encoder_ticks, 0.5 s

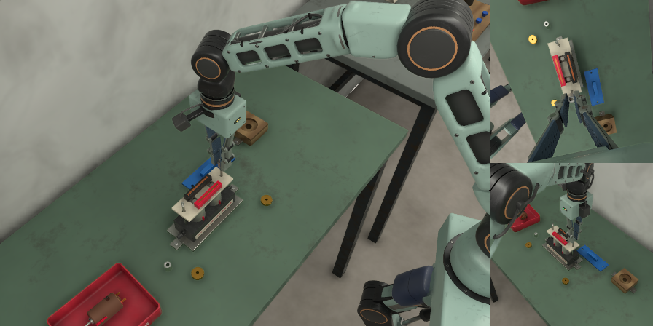R joints 21 35 19 83 -12 64 -69, 581 -78 1018, 0 0 -100, 93 -36 0, 14. Torso joints 374. Base. Camera 333 531 1841, 19 -59 -79, -95 -31 1
2283,2451,2262,2992,1910,2774,1267,14,374,0,0,2048

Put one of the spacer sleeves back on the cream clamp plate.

2280,2477,2254,3017,1901,2723,1274,8,374,0,0,2048
